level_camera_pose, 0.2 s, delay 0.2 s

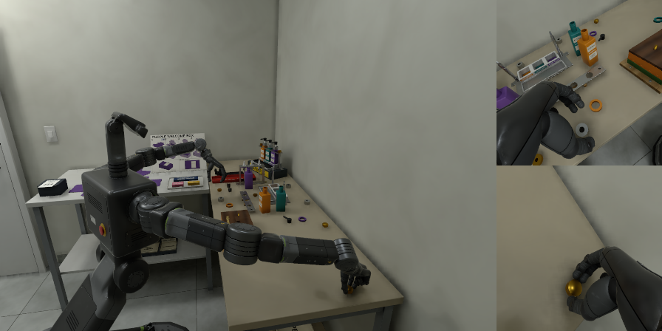R 345 696 752, 0 100 0, 75 0 66, 29, tips 15 24 124, 23 69 125, 6 69 125, -10 41 66, -21 39 59. L -188 576 1450, -7 94 -34, -100 -7 1, 50, tips 15 -14 125, 24 -79 125, 6 -79 125, -10 -40 66, -21 -39 60. Base. Camera 719, 0 32 95, 100 0 0
R586674438500600500575500566029t500500500i500500500m500500500r500500500l500500500 L453644612493594466400493501050t500500500i500500500m500500500r500500500l500500500 B500500500

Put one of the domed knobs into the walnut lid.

R586676438500600500575500566030l500500499 L453644612493594466400493501049r500500499
